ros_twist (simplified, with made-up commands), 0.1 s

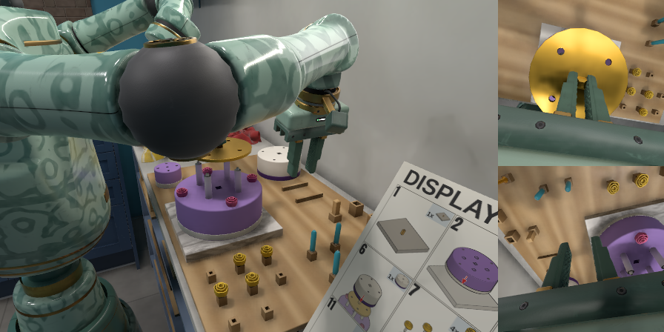R 513 -247 194, -1 20 -98, -100 -10 -1, 28. L 394 -105 218, 34 3 -94, 9 -100 0, 11. Base. Camera 256 -721 431, 29 87 -40, 95 -32 -1

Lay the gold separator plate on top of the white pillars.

right_twist: {linear: {x: 0.000, y: 0.000, z: 0.000}, angular: {x: 0.00, y: 0.00, z: 0.00}}
right_gripper: {position: 0.028}
left_twist: {linear: {x: -0.013, y: -0.003, z: -0.045}, angular: {x: 0.00, y: 0.00, z: 0.00}}
left_gripper: {position: 0.000}
cmd_vel: {linear: {x: 0.000, y: 0.000}, angular: {z: 0.00}}
